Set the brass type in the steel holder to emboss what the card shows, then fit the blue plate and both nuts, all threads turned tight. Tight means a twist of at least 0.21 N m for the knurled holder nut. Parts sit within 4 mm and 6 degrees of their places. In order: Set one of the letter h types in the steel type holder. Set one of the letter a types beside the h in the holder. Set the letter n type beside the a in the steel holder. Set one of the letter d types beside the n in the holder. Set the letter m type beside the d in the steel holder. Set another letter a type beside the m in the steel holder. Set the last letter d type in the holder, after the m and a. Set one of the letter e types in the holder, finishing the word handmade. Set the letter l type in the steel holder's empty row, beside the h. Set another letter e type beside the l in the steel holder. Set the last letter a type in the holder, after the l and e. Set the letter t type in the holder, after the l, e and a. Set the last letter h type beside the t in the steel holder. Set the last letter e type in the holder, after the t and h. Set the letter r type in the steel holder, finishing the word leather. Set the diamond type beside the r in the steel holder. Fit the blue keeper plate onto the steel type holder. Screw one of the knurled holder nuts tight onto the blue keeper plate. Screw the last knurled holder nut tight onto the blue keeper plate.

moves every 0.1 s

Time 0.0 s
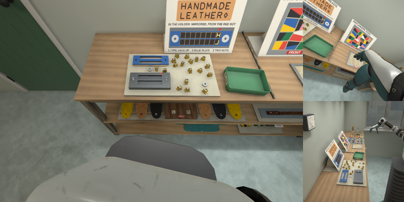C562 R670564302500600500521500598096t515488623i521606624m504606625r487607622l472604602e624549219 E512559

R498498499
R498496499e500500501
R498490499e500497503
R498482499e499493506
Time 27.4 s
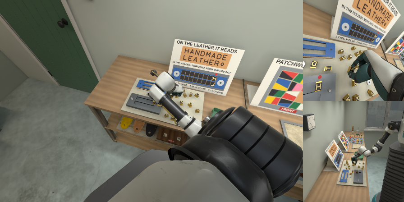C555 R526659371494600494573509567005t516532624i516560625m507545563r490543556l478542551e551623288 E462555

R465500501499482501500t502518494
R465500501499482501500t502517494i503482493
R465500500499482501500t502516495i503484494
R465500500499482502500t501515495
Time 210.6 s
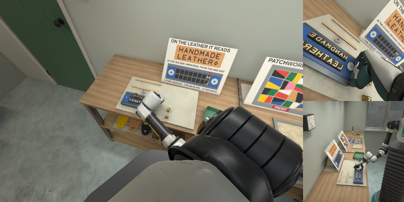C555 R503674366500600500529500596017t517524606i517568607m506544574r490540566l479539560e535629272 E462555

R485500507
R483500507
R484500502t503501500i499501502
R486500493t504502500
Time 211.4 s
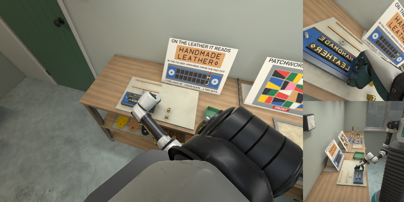C555 R498674364500600501529499596018t517525606i517571608m506544574r490540566l479539560e531629270 E462555

R516501495
R513501506
R508501512
R503500509
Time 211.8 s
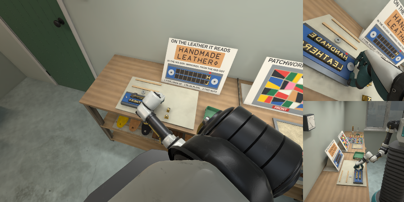C555 R503674366500600500529500596016t517525606i517568607m506544574r490540566l479539560e536629272 E462555

hold
hold
Ri499502501
R499500500i499503501
R493500501
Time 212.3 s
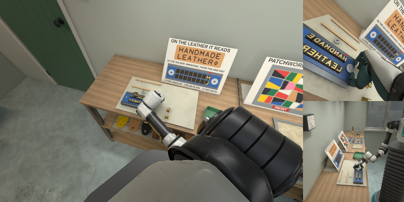C555 R503674367500600500529500596017t517524606i517568607m506544574r490540566l479539560e536629273 E462555

R486500502
R483500505t501500500
R482500506
R485500498
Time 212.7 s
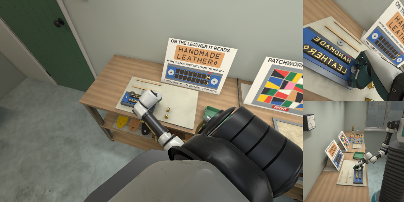C555 R498674368500600500529500596019t515523607i517570607m506544574r490540566l479539560e530629275 E462555

R489500489t503501499
R500501486i499501501
R510501490t500501500i499500501
R515501491t499500500
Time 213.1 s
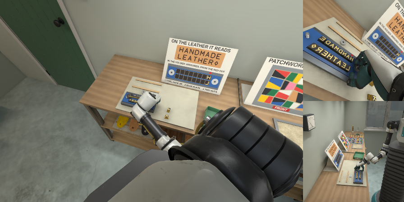C555 R498674364500600501529499596018t518524606i517571608m506544574r490540566l479539560e531629270 E462555

R516501492
R514501501i500498501
R509501511i500497501
R499500512
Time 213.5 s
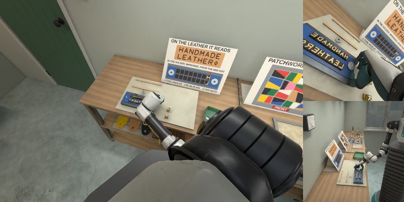C555 R503674365500600500529500596017t517524606i517568607m506544574r490540566l479539560e535629272 E462555

R489500508
R484500506i499502501
R482500506
R485501498t503502500i499502501
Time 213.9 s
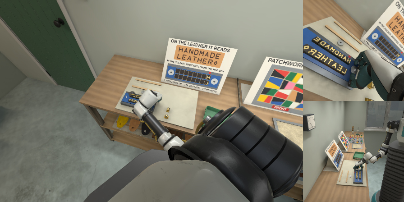C555 R499674368500600500529500596018t515523607i517568608m506544574r490540566l479539560e530629274 E462555

R489500489t503502500
R500501486
R510501489t500501500
R515501491t499500500
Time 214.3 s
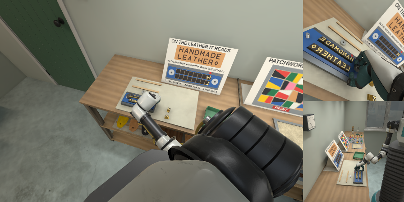C555 R498674364500600501529499596018t518525607i517570608m506544574r490540566l479539560e531629270 E462555

R517501492
R515501500
R510501510i500498500
R499500512
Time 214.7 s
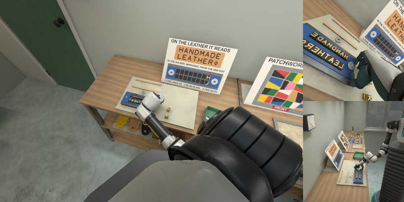C555 R503674365500600500529500596017t517524607i517569607m506544574r490540566l479539560e535629272 E462555

R489500509
R483500506
R482500506
R485500498i499501501
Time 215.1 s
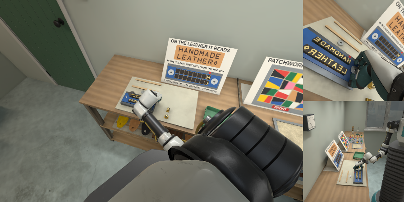C555 R498674368500600500529500596019t515523607i517569607m506544574r490540566l479539560e530629275 E462555

R490500488t503502499
R500501486t502502499
R510500490t500501500
R516500491t499500500
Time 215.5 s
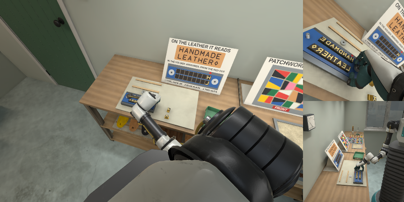C555 R498674364500600501529500596018t518525606i517571608m506544574r490540566l479539560e530629270 E462555

R517501491
R514501500i500498500
R509501511
R499500513
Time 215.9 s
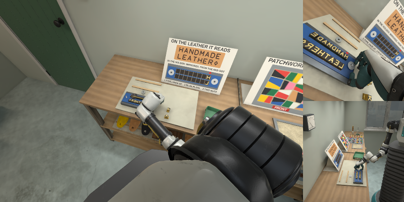C555 R502674364500600500529500596017t517524606i517569607m506544574r490540566l479539560e535629271 E462555

R489500508
R483500506t501500500
R482500506
R485500498t504501500i499501502
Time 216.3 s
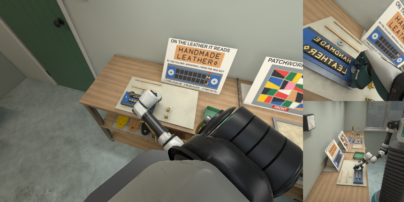C555 R498674368500600500529500596018t515523607i517569607m506544574r490540566l479539560e530629275 E462555

R490500489t503502500
R500500486i499501501
R510501489
R515501491t499500500
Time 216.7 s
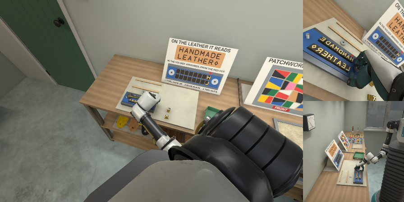C555 R498674364500600501529499596018t518525607i517571608m506544574r490540566l479539560e531629270 E462555

R516501491i500499500
R514501500
R510501511i500498500
R499500513i500499501
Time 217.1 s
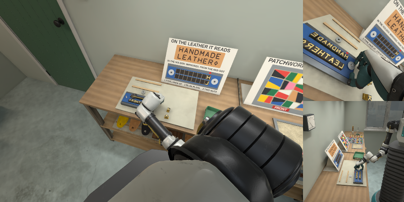C555 R503674365500600500529500596017t517524607i517569607m506544574r490540566l479539560e535629272 E462555

R489500508
R483500506
R482500506i499501501
R485500498t504501499
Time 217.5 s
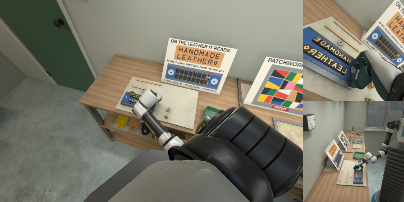C555 R498674368500600500529500596018t514523607i517568608m506544574r490540566l479539560e530629275 E462555

R490500489t504502499i499502501
R501501486
R510501490t500501500
R515501491t499500500
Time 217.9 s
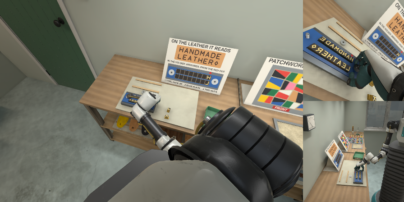C555 R498674364500600501529499596018t518525606i517571608m506544574r490540566l479539560e531629270 E462555

R516501491
R514501500i500498500
R511501511i500497500
R506500512
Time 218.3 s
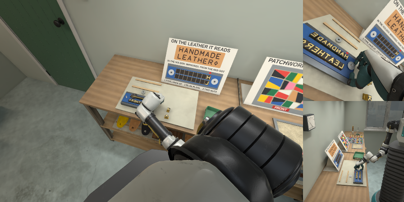C555 R503674365500600500529500596017t517524606i517568607m506544574r490540566l479539560e535629272 E462555

hold
hold
Ri499502501
hold
R496500500i499503501
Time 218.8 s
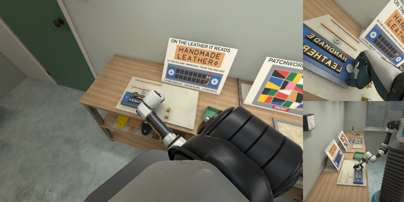C555 R503674367500600500529500596017t517524606i517568607m506544574r490540566l479539560e536629273 E462555

R489500501
R484500504
R482500507i499502502
R483500504t503501500
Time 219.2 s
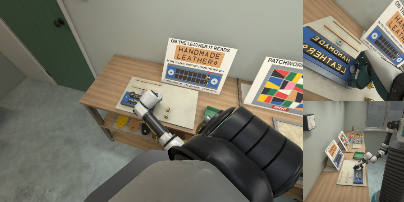C555 R499674368500600500529500596019t514523607i517570607m506544574r490540566l479539560e531629274 E462555

R486500493t504502500
R494501487t503502499
R505501488t501500500i500500501
R513501491t499500500i500499501
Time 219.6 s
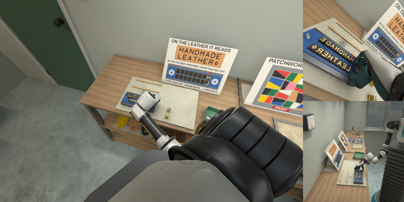C555 R497674365500600501529499596018t518525607i517571608m506544574r490540566l479539560e530629270 E462555

R516501490
R515501495i499498500
R512502507
R504501513i500498500
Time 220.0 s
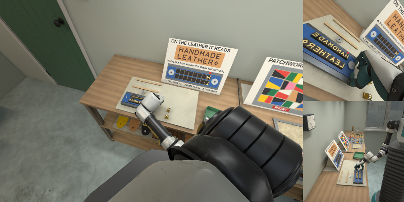C555 R502674364500600500529500596016t517525607i517568607m506544574r490540566l479539560e535629271 E462555

R493500510
R486500507t500499500
R483500507i499501501
R483500503t504501499i499502501
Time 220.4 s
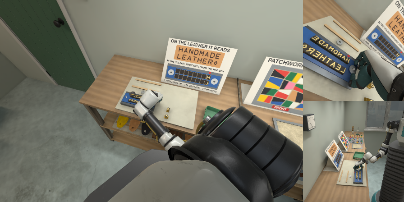C555 R499674368500600500529500596018t512523607i517568607m506544574r490540566l479539560e531629274 E462555

R484500493t506502499
R492500488t505502499
R505501489t501501500
R514501491t499500500
